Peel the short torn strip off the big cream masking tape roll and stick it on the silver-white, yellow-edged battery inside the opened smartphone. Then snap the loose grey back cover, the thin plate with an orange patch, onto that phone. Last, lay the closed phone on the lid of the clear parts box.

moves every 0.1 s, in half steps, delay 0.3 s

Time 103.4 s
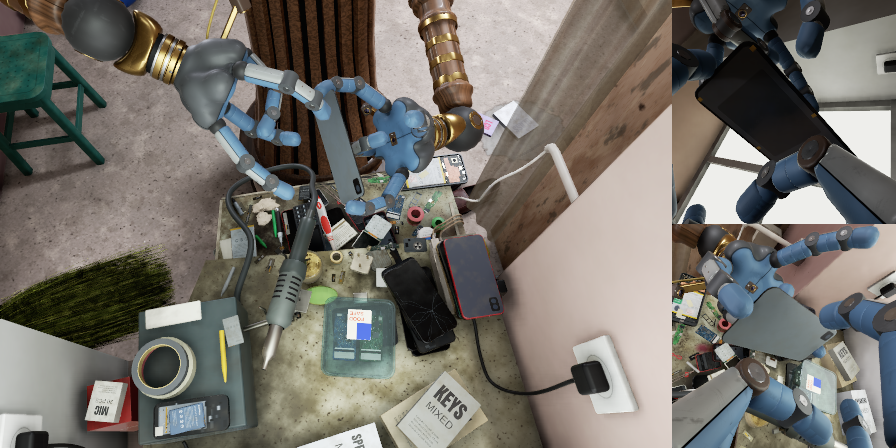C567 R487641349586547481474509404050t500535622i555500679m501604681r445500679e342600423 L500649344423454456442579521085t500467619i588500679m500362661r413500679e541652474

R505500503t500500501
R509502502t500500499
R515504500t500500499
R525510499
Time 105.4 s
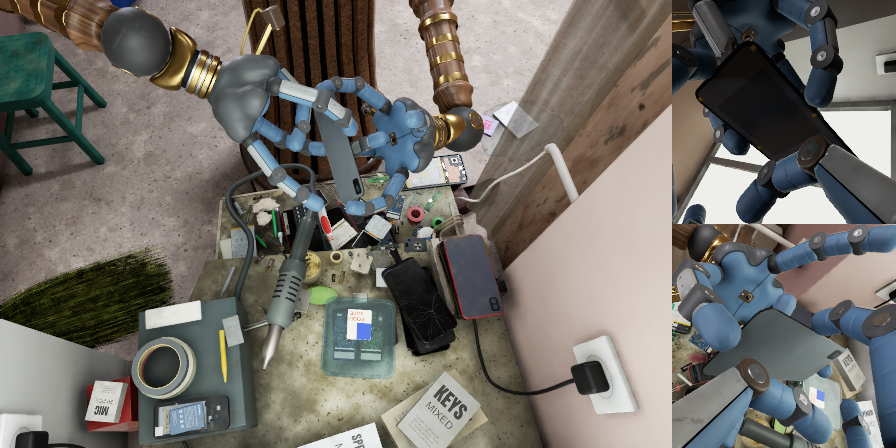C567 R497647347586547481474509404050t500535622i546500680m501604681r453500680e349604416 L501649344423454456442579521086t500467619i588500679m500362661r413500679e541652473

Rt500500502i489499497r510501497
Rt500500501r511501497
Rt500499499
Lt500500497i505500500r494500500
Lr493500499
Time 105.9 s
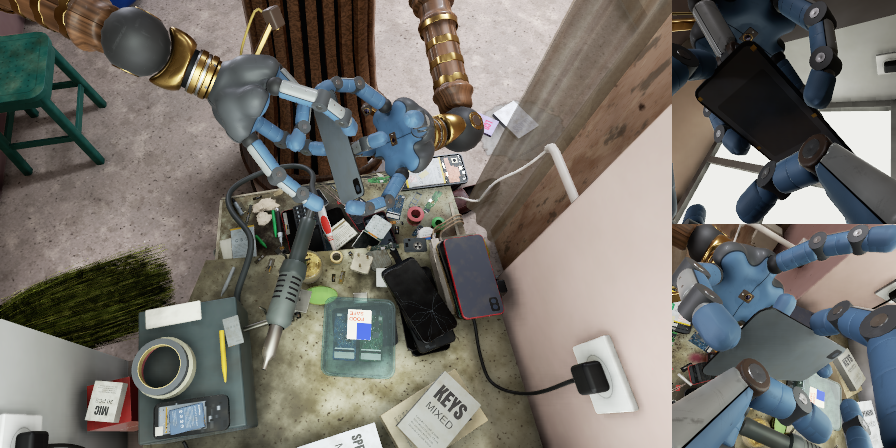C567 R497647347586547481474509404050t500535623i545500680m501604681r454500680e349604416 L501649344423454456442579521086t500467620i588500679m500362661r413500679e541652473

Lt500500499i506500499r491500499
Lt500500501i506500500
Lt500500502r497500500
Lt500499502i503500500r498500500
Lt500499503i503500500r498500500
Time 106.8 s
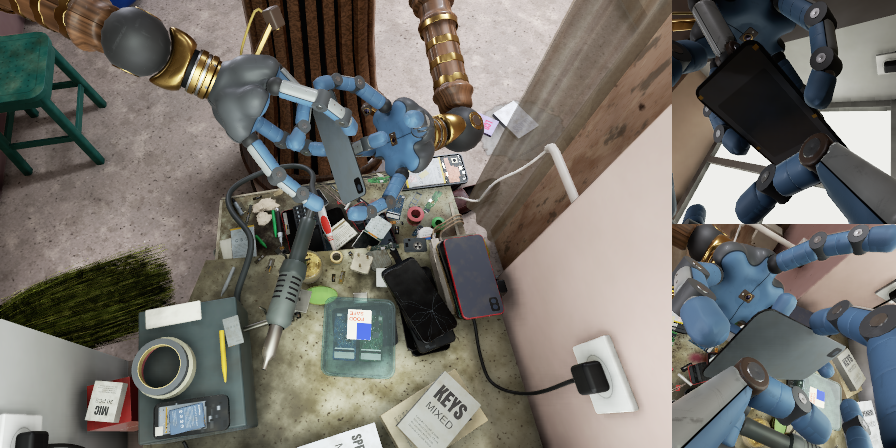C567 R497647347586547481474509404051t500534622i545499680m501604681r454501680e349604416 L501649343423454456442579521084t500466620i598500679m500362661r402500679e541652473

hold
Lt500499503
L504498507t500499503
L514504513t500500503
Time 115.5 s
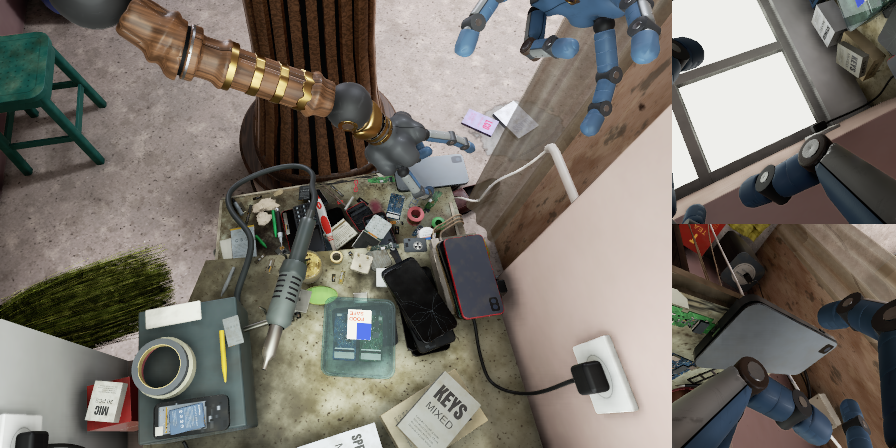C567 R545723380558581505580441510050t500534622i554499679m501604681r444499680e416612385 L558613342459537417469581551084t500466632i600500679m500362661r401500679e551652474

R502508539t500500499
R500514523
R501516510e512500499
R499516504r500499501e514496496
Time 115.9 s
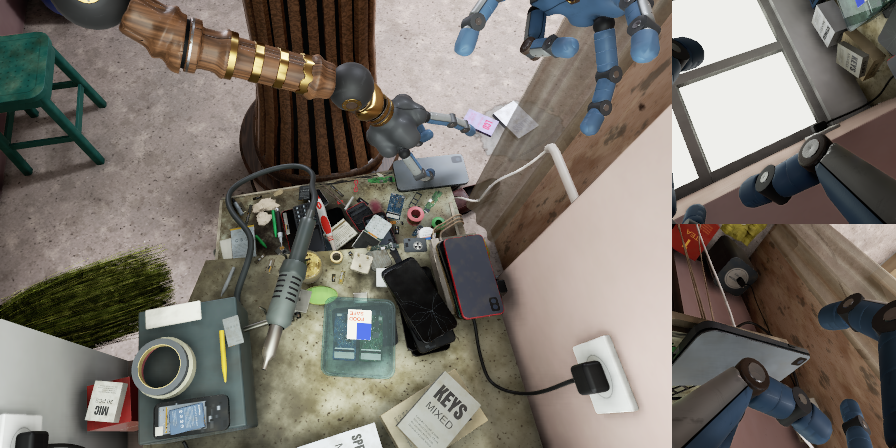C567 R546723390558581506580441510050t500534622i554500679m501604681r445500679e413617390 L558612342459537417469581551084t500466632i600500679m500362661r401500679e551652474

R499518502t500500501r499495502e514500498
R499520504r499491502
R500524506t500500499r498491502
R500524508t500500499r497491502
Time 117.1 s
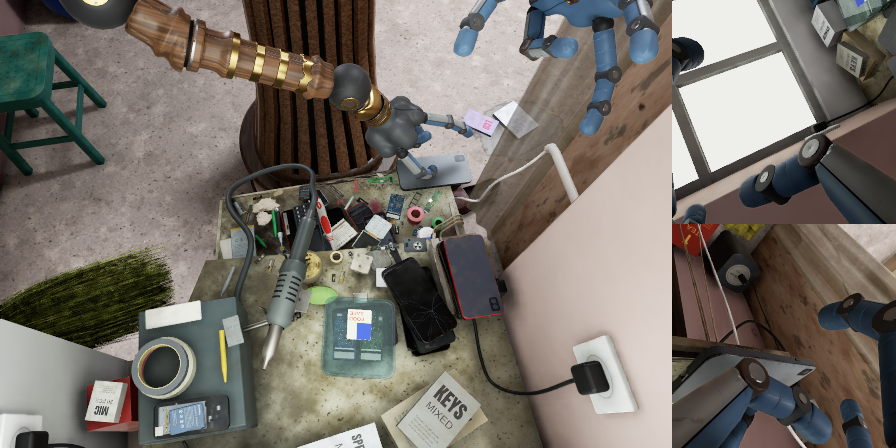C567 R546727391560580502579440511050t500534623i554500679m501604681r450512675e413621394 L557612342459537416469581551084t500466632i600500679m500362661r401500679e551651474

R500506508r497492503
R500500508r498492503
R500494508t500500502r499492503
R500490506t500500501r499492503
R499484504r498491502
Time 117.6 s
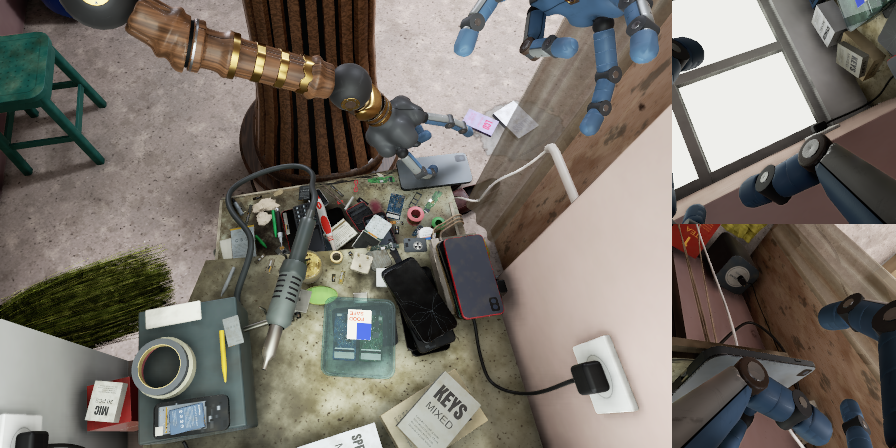C567 R546727391559580503580441510050t500534621i554500679m501604681r449512676e413620394 L557612342459537417469581551084t500466632i600500679m500362661r401500679e551651474

R497480503502498501500t500500499r496491502
R497480503r497491501
R499484502r499497500 L499498502
R499490502r501501499
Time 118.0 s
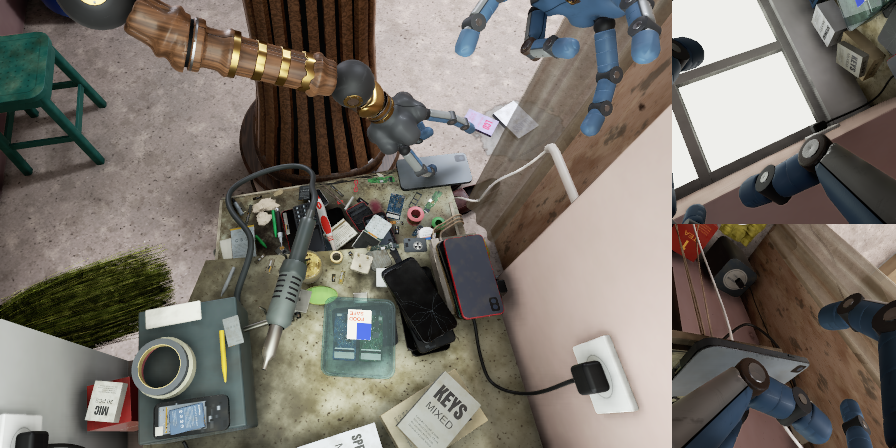C567 R547724392558581505580441510050t500535622i554500679m501604681r446502679e413619392 L558612342459537417469581551084t500466632i600500679m500362661r401500679e551652474

Rt500500502
Rt500500501
Rt500500499r500501500
Ri509500500m499505497r491501500
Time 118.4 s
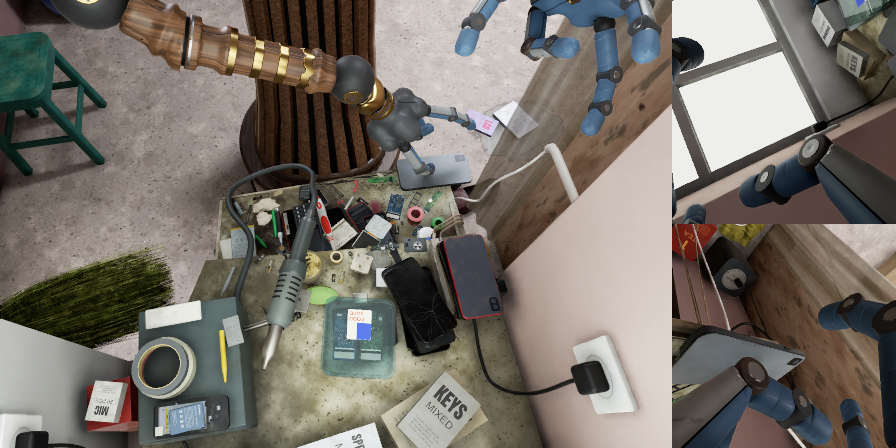C567 R546721392558581506580441510050t500534622i554500679m501604681r445499679e412617391 L558612342459537417469581551084t500466632i600500679m500362661r401500679e551651474

Ri513500502m499491502r487500502
Ri513500501m499487503r487500501
Ri513500501m500487503r487500501
Rt500500502i513500500m500487503r487500500
Rt500500501i513500500m500487502r487500500
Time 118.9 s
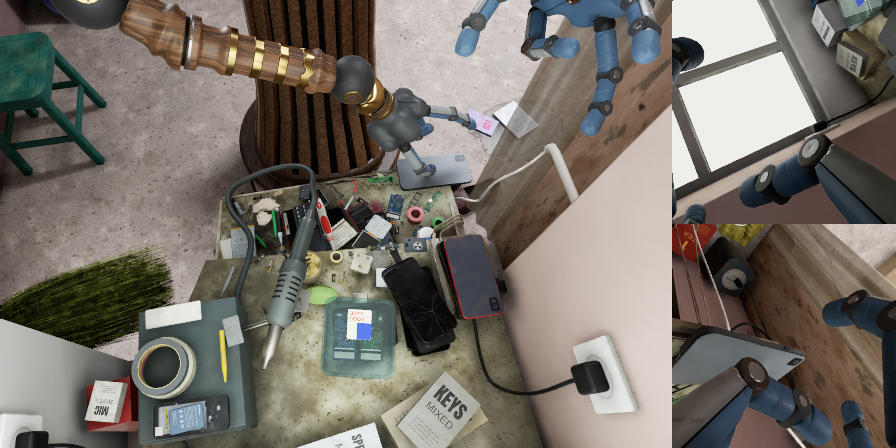C567 R546721392558581506580441510050t500535621i561500680m500604680r438500679e412617390 L558612342459537417469581551084t500466632i600500679m500362661r401500679e551651474

Ri513500499m500487502r487500499
Rt500500499i513500499m500487501r487500499
Ri512500498m500487501r488500499
Ri510500499m500487500r491500499
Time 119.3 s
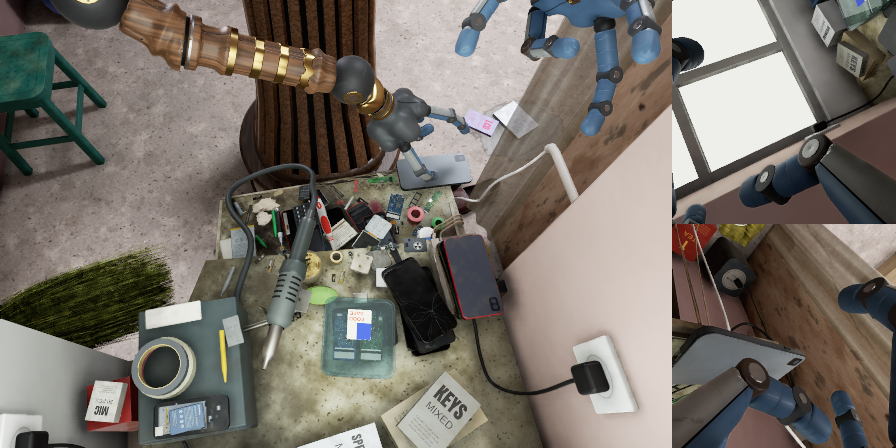C567 R546721392558581506580441510032t500534623i577500681m500587685r422500680e412617390 L558612342459537417469581551084t500466632i600500679m500362661r401500679e551651474

Rt500499498i507500499m500487500r493500499
Ri505500500m500487499r494500500
Rt500499498i504500500m500487499r495500500
Ri504500500m500487498r496500500
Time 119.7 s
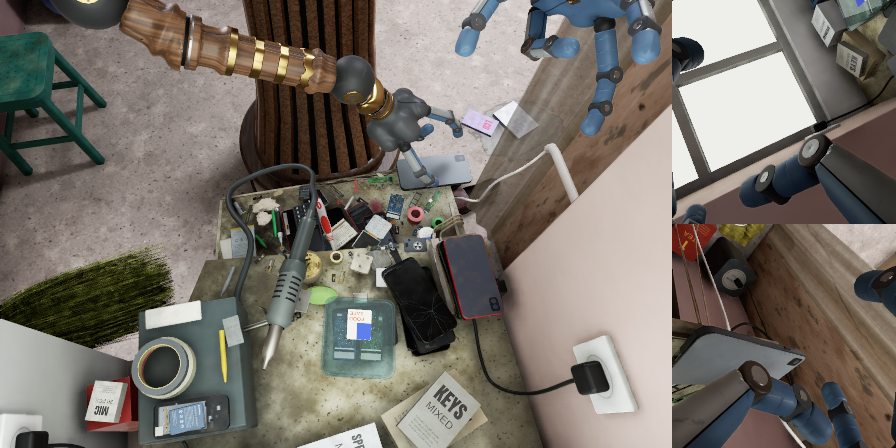C567 R546721392558581506580441510016t500534622i592500679m500570686r408500679e412617390 L558612342459537417469581551084t500466632i600500679m500362661r401500679e551651474

R501496502500506500500t500501501m500487498
R500490500500514500500t500501500m500487497
R502482499500528500500t500500498m500488498
R503476497498540499500m500490498
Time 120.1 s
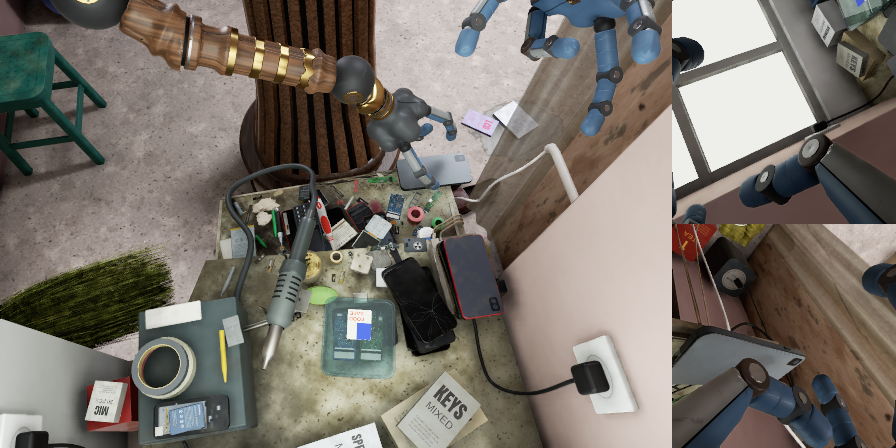C567 R546721392558581506580441510001t500533619i598500679m500554684r401500679e412617390 L558612342459537417469581551084t500466632i600500679m500362661r401500679e551651474

R505480495498548499500t500499499m500490498
R505486495498552499500t500500501m500491498
R507492494498552499500m500491498
R508494492498552499500
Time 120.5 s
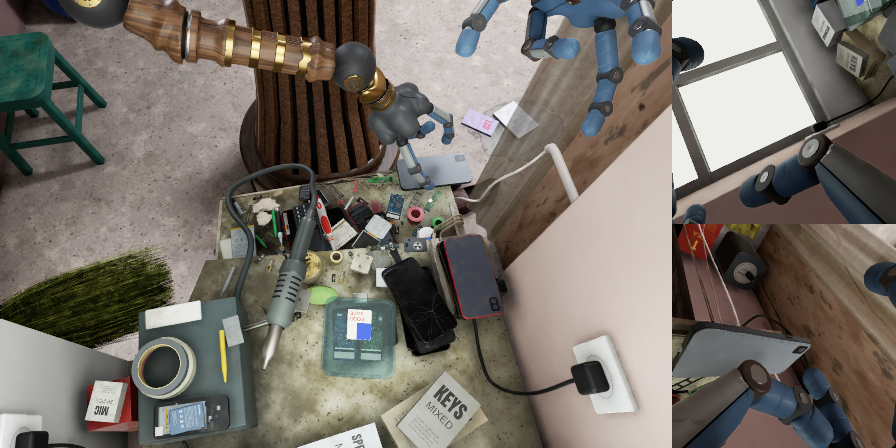C567 R547718391558581495581441494000t500534618i599500679m500540682r400500679e408627402 L558612342459537417469580551084t500466632i600500679m500362661r401500679e551651474

R506498492498554499500m500496499
R506498492496554499500e554544606
R507498494496552499500 L497498503
R509498494498550499500
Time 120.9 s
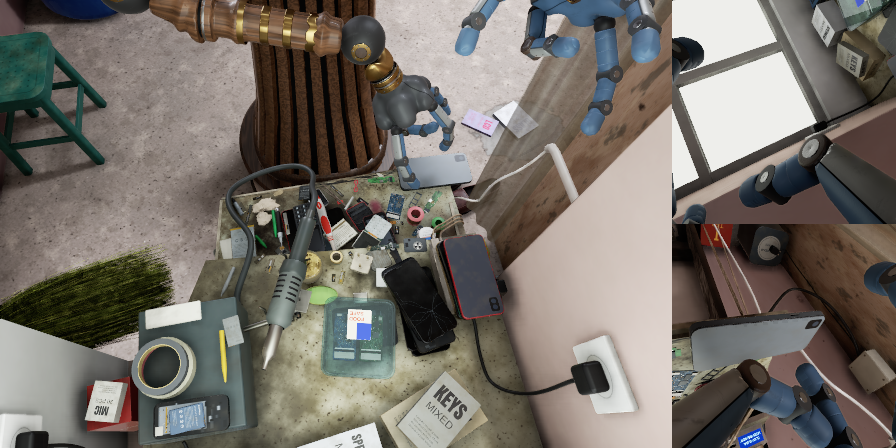C567 R548716389553580473572441465000t500534619i599500679m500529679r400500679e410642426 L558612342459537417469581551084t500466632i600500679m500362661r401500679e551651474

R505498496498542501500e567518585
R501502502498530501500
R500500500498524501500
R498500499498522501500
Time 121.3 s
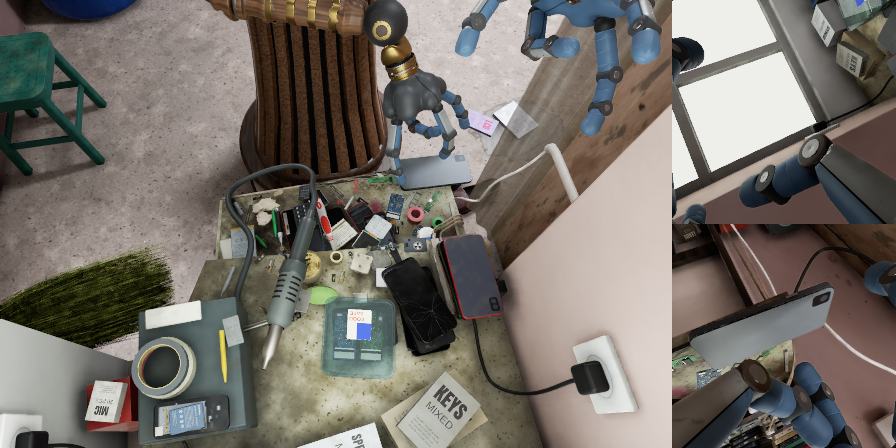C567 R550716385539580454553440440000t500534619i599500679m500528679r400500679e423650449 L558612342459537417469580551084t500466632i600500679m500362661r401500679e551651474

R501498498498522499500
R503498497498526499500e522488442
R503498497498532501500e533480423
R505498495500536500500e546472417
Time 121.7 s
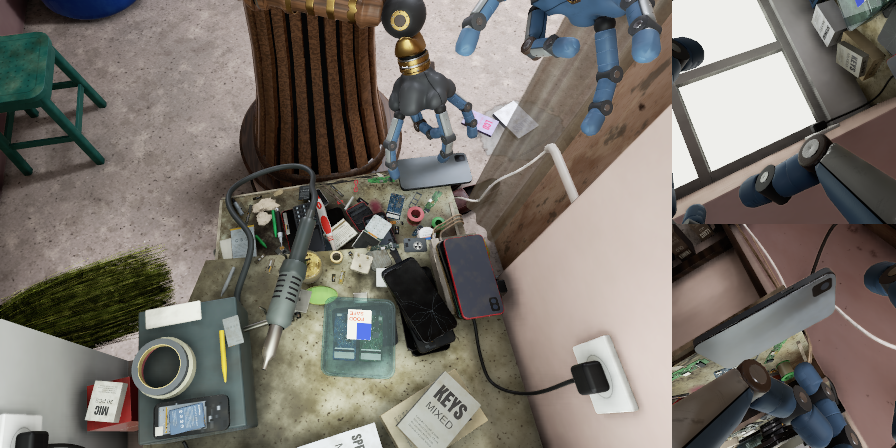C567 R550716385528580447540440431000t500534619i599500679m500528679r400500679e431650453 L558612342459537417469581551084t500466632i600500679m500362661r401500679e551651474

R506502492499542498500e559466420
R508504492499546498500e574462428
R508508492500546500500e579462449
R506514492500544500500e582466473 L497498503
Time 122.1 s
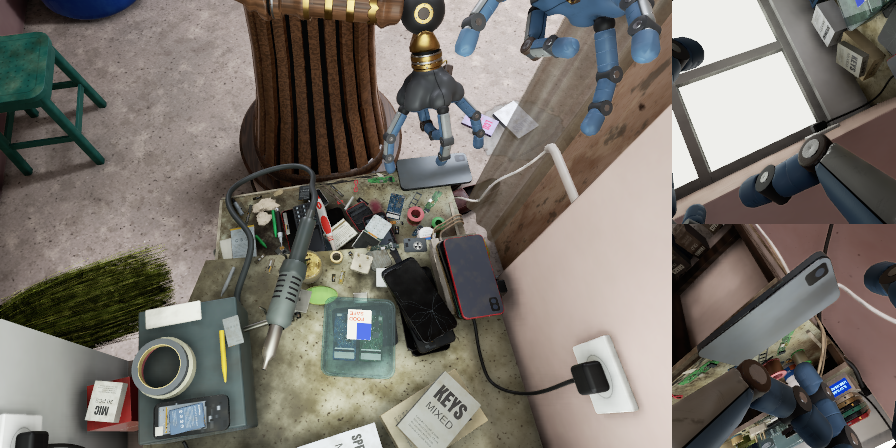C567 R550716383515579441522439424000t500534619i599500679m500528679r400500679e437646439 L558612342459537416469581551084t500466632i600500679m500362661r401500679e551651474

R505514495499536498500
R501508498501524498500
R498504501502512499500
hold
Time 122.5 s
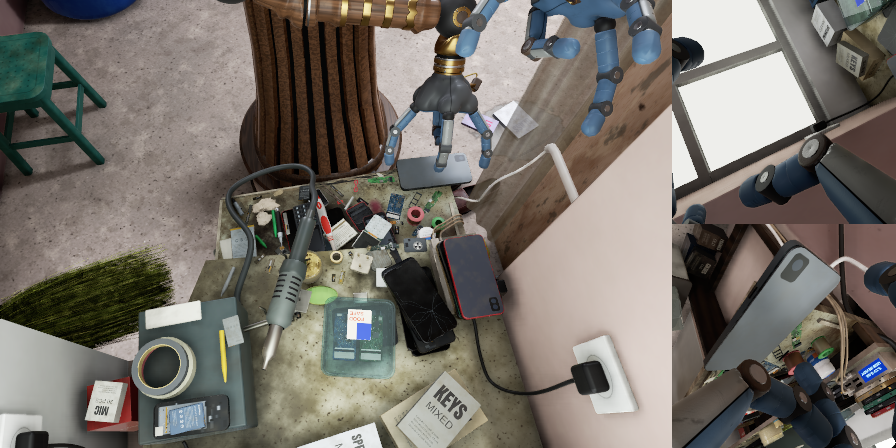C567 R552719381494578438494438422000t500534619i599500679m500528679r400500679e454639428 L558613342459537417469580551084t500466632i600500679m500362661r401500679e551652474

hold
R498500501
hold
R499502502
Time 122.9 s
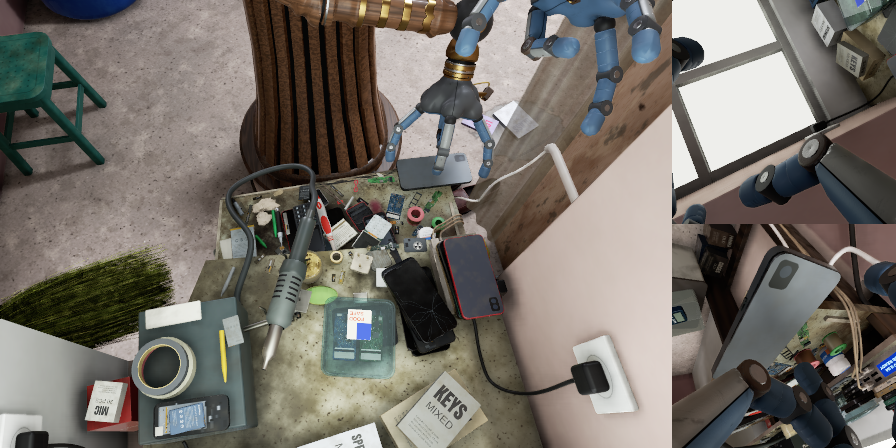C567 R552720380487578439485438423000t500534619i599500679m500528679r400500679e461636427 L558612342459537417469581551084t500466632i600500679m500362661r401500679e551652474

R499506502
R496514501
R496522501
R496526501500498500500
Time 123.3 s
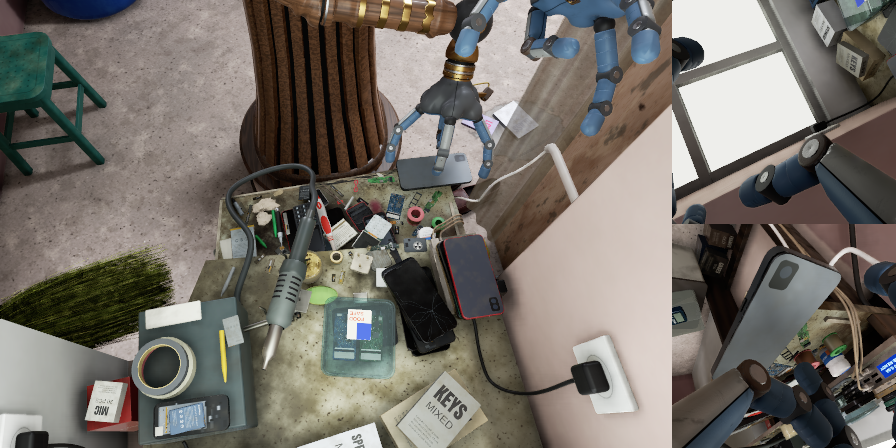C567 R552721380488578439485438423000t500534619i599500679m500528679r400500679e461636427 L558613342459537417469581551084t500466632i600500679m500362661r401500679e551652474

R498526501
R499520502
R497512503
R496506501
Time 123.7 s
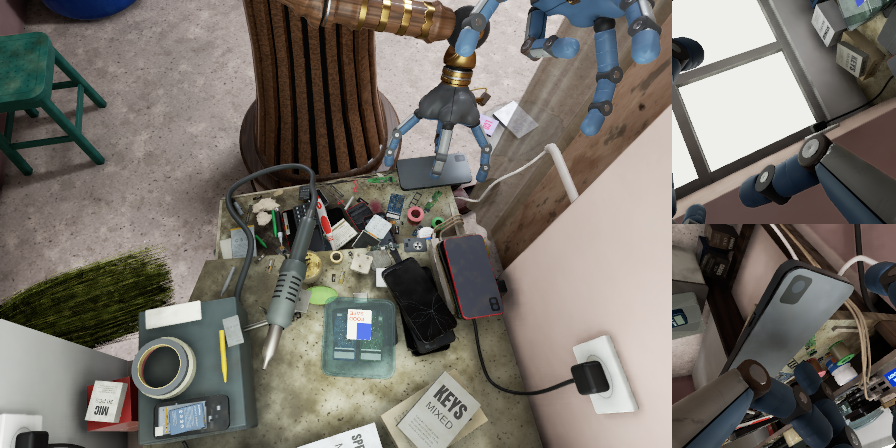C567 R552725380488578439486438423000t500534619i599500679m500528679r400500679e462636428 L558613342459537417469581551084t500466632i600500679m500362661r401500679e551652474

hold
hold
Ri490500502r509500502
Rm500499500
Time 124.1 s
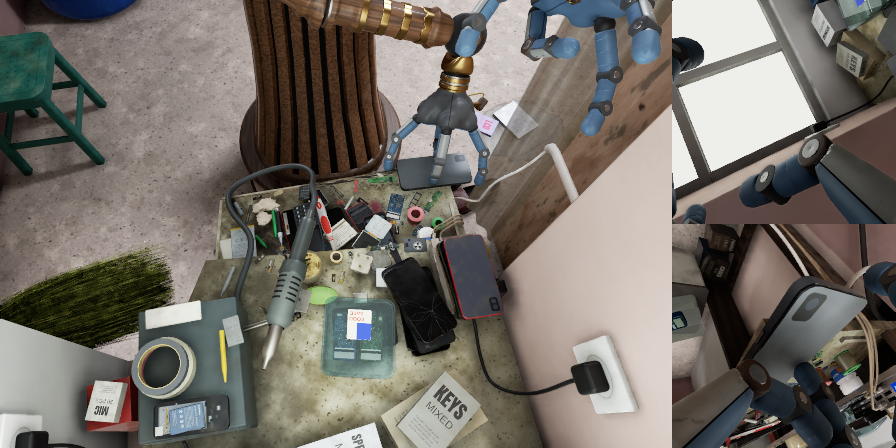C567 R552729380488578439486438423000t500534619i599500679m500528679r400500679e463636429 L558612342459537417469581551084t500466632i600500679m500362661r401500679e551652474

Ri491500501r508500501
Ri492500501m500498499r507500501
Ri491500501r508500501
R498500501i492500501m502497499r507500501
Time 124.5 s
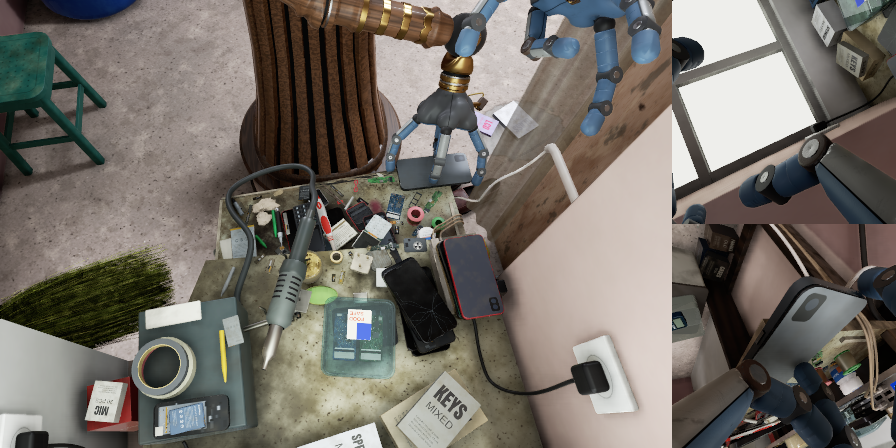C567 R552729380488578439486438423000t500534619i594500680m500528679r405500680e463636429 L558613342459537417469581551084t500466632i600500679m500362661r401500679e551652474

Rt500500501m502496499
Ri493501501m503496499
Rt500500502m504496499
Rm504496498
Rm505496498r506500501
hold
Rm503496498
Rm501497499
R498498501m498498499
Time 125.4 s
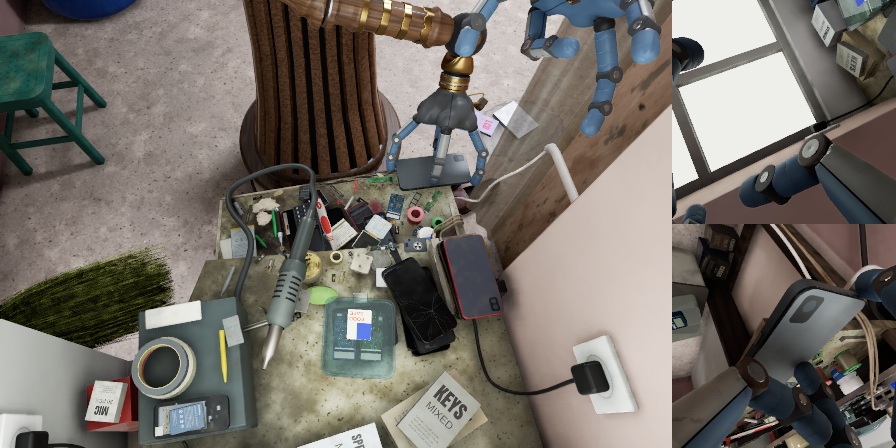C567 R552729380488578439486438423000t500534621i592500680m501527679r407500680e463636429 L558612342459537417469581551084t500466632i600500679m500362661r401500679e551652474

R498496501t500500502m496499500
R498492501t500500501m495500500
R498486501m495501501
R499482502m500501501
R499484502
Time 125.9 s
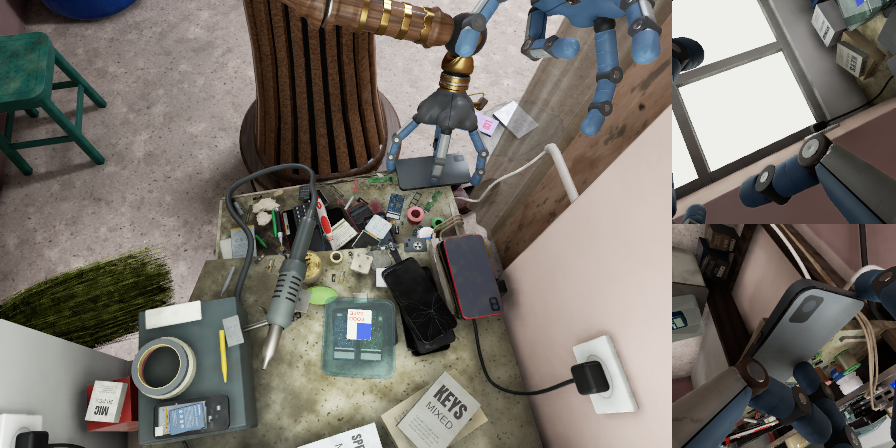C567 R552728380488578439486438423000t500534622i591500680m499526678r407499680e463636429 L558613342459537417469580551084t500466632i600500679m500362661r401500679e551652474

R499486502
hold
hold
hold
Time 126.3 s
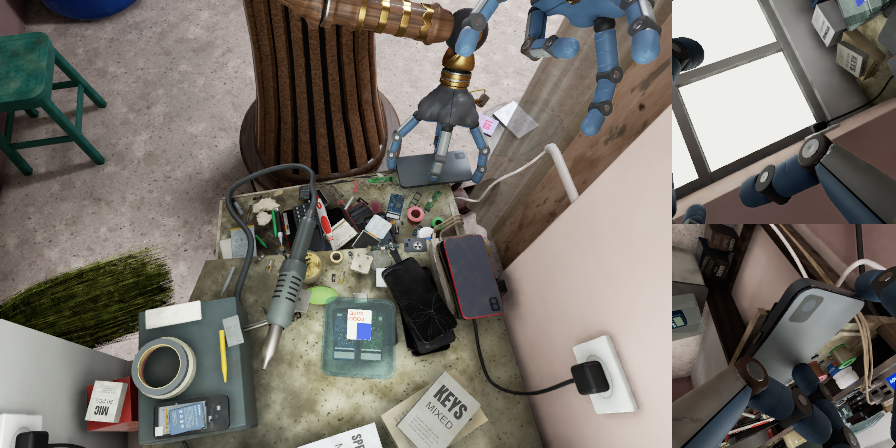C567 R552726380488579439486438423000t500534622i591500680m498527679r407499680e462637429 L558612342459537417469581551084t500466632i600500679m500362661r401500679e551652474

R498480501
R495460497e486500487
R487442483e478500481
R480428464500504500500e475498478
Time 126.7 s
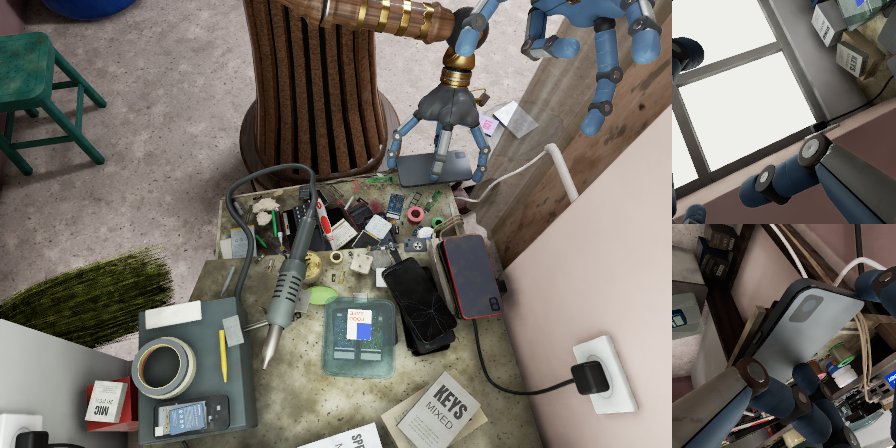C567 R552725380488579439486438423000t500534622i591500680m498527679r407499680e461637429 L558613342459537417469581551084t500466632i600500679m500362661r401500679e551652474

R473424441500506500500e476494473
R467428426498508501500e478490467
R465430418498510501500
R465430418499508502500
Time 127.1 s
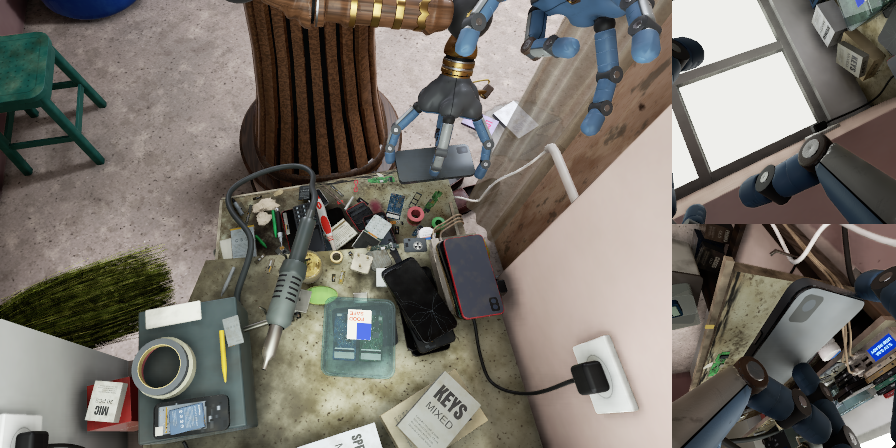C567 R549711374488579440484439423000t500534622i591500680m498527679r407499680e456637425 L558612342459537417469581551084t500466632i600500679m500362661r401500679e551652474

R463432419499508502500
R463434417498510501500
R462442415500510500500e490476455
R461456411500508500500e491472453
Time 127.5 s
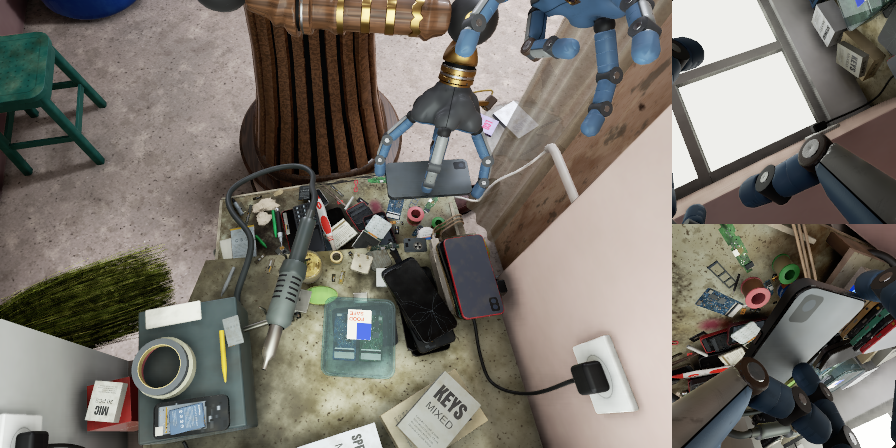C567 R542696356484579440481438424000t500534622i591500680m498527679r407499680e451635418 L558613342459537417469580551084t500466632i600500679m500362661r401500679e551651474

R459472403498510501500e497470457
R460484399498510501500e503468458
R459490397498510501500e505468457
R459492397500510500500e507466459
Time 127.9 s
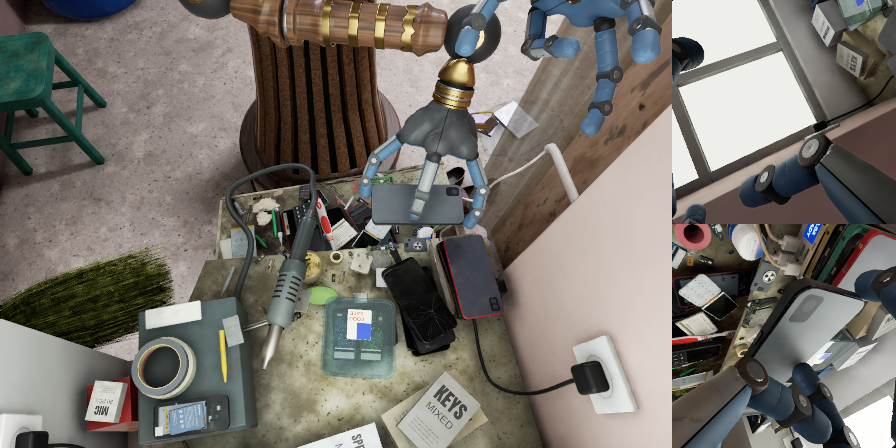C567 R533685336480579441475438425000t500534622i591500680m498527679r407499680e448631410 L558612342459537417469581551084t500466632i600500679m500362661r401500679e551652474

R458492400500510500500e511460458
R458492400498510501500
R460492401498510499500
R462496407499508498500
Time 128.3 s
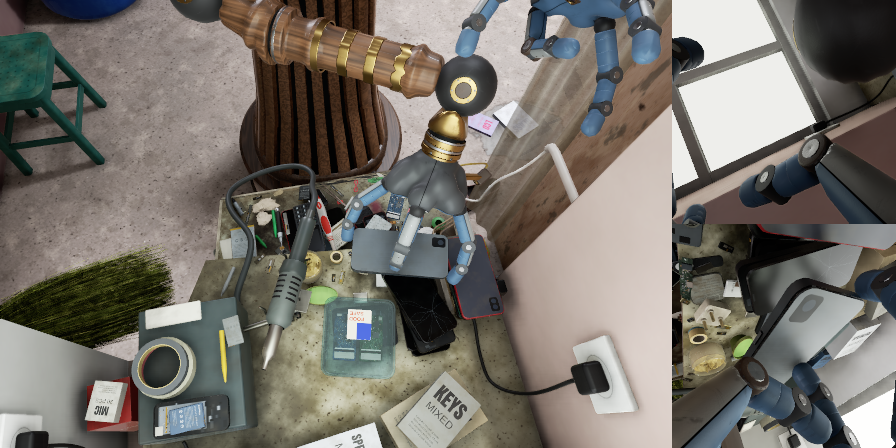C567 R524684312474578443470438428000t500534622i591500680m498527679r407499680e449624400 L558613342459537416469581551084t500466632i600500679m500362661r401500679e551652474

R463510425499506498500
R467524449498504499500
R476536473
R485540490
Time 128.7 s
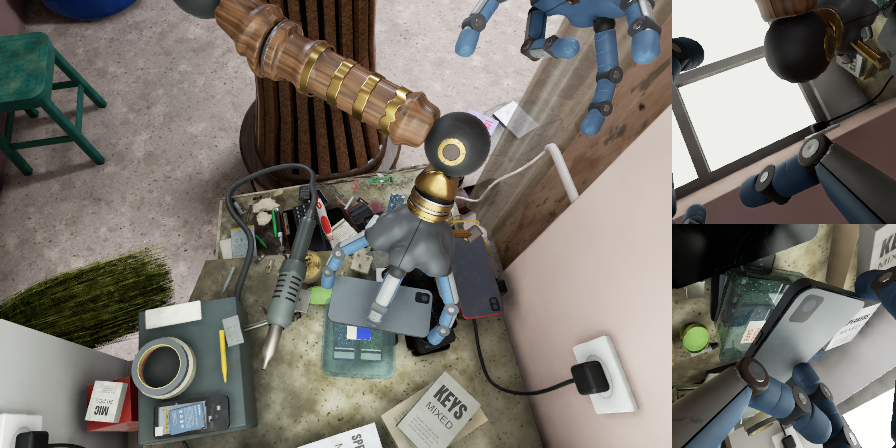C567 R515684290470578445464438430000t500534622i591500680m498527679r407499680e453614392 L558613342459537416469581551084t500466632i600500679m500362661r401500679e550652474

R492536502
R495526505
R497516503500500500500
R499510502
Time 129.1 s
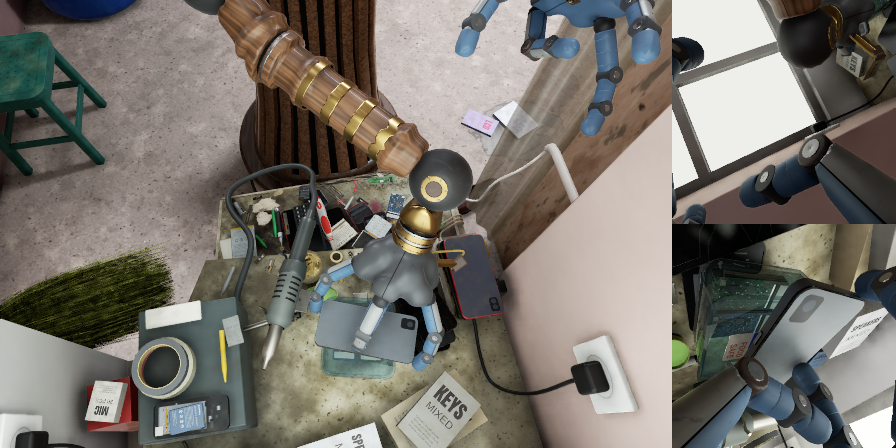C567 R511692284469578445463437431000t500534622i591500680m498527679r407499680e457610390 L558612342459537416469581551084t500466632i600500679m500362661r401500679e550652474

R499504502
R497502505
hold
R497498503
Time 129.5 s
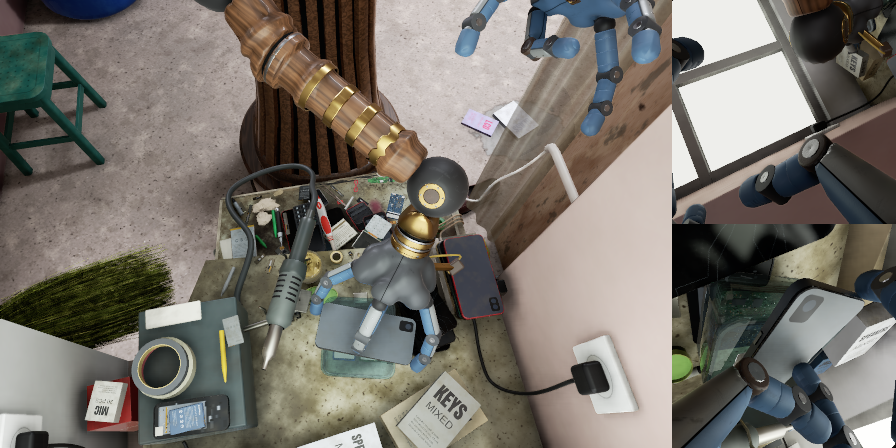C567 R511697284469578445463437431000t500534622i591500680m498527679r407499680e459610391 L558613342459537417469581551084t500466632i600500679m500362661r401500679e550652474

hold
hold
Ri505500500m502500500r496500500
hold
Ri506500500r496500500
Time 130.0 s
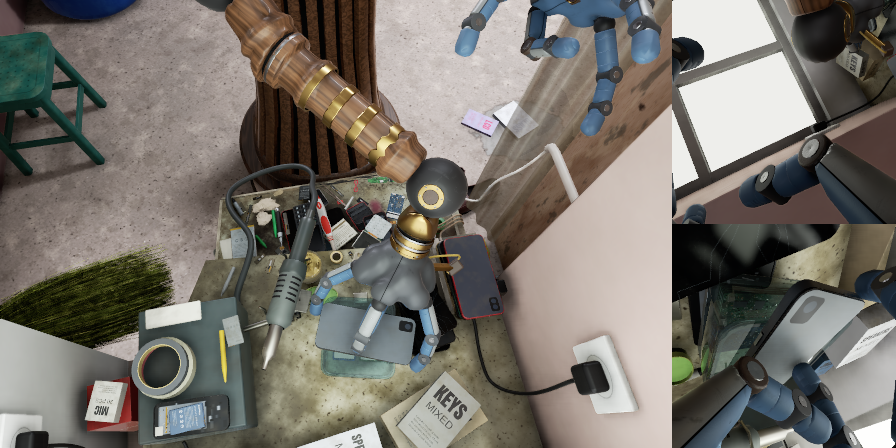C567 R511697284469578445463437431000t500534622i591500680m498527679r407499680e460610391 L558612342459537417469581551084t500466632i600500679m500362661r401500679e550652474

Ri506500499r496500499
Ri504500499r497501499
Ri502500499
hold
